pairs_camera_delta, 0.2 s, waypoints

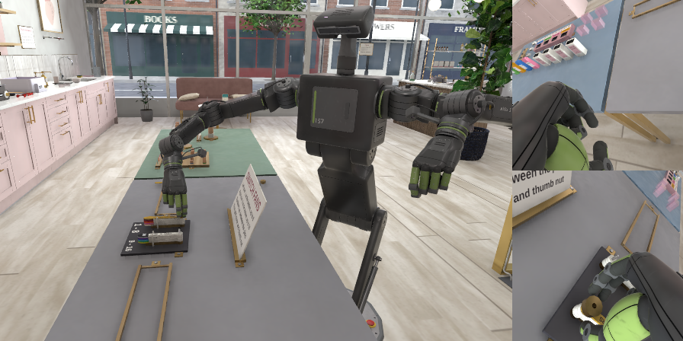R -248 133 1147, -2 94 33, 27 32 -91, 32, tips 15 23 124, 23 70 125, 6 70 125, -10 41 66, -22 39 60. L 365 59 766, -2 95 31, 74 -20 65, 8, tips 17 -30 107, 18 -64 108, 7 -43 74, -10 -40 66, -22 -39 60. Base. Camera 561, 2 -95 -32

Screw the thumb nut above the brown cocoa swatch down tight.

R: position x=+0 y=+0 z=-1 rotation rx=+0.5 ry=-21.8 rz=-7.4 grip=-7 thumb thumb_x=+0 thumb_y=+5 thumb_z=+0 index index_x=+0 index_y=-5 index_z=+0 middle middle_x=+0 middle_y=-5 middle_z=+0 ring ring_x=+0 ring_y=+0 ring_z=+0 little little_x=+1 little_y=+0 little_z=+0 | L: position x=+0 y=+0 z=+0 grip=-1 thumb thumb_x=+0 thumb_y=+0 thumb_z=+0 index index_x=+0 index_y=+0 index_z=+0 middle middle_x=+0 middle_y=+0 middle_z=+0 ring ring_x=+0 ring_y=+0 ring_z=+0 little little_x=+1 little_y=+0 little_z=+0 | base forward=+0 left=+0 turn_left=+0.0
